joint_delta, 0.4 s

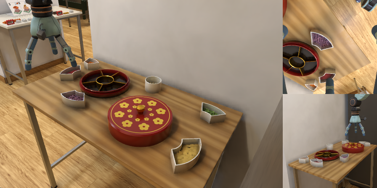R joints 26 -1 123 5 50 -119, 308 -152 247, 0 0 -100, 0 100 0, 142, tips 0 -82 147, 71 41 147, -71 41 147. Torso joints 260. Base. Camera -265 -633 556, 81 22 -54, 28 -96 3

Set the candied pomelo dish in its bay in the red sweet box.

R501502499501501498500 B528460463
